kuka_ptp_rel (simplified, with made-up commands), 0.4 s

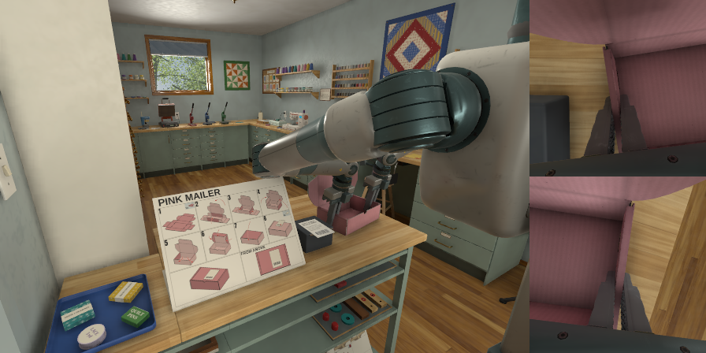R joints 89 39 -124 103 -114 50 60, 617 -231 38, 21 5 -98, 27 -96 1, 9. L joints 69 14 -97 95 -124 82 102, 578 -8 28, 20 4 -98, 26 -96 1, 8. Torso joints 813. Base. Camera -245 599 544, 89 -34 -30, -37 -93 -1

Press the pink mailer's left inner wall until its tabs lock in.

R: PTP_REL {A1 -0.04, A2 0.08, A3 0.04, A4 0.10, A5 -0.13, A6 0.03, A7 0.08}
R: GRIP(0.4)
L: PTP_REL {A1 0.06, A2 -0.07, A3 -0.08, A4 0.11, A5 -0.13, A6 0.19, A7 0.15}
L: GRIP(24.5)
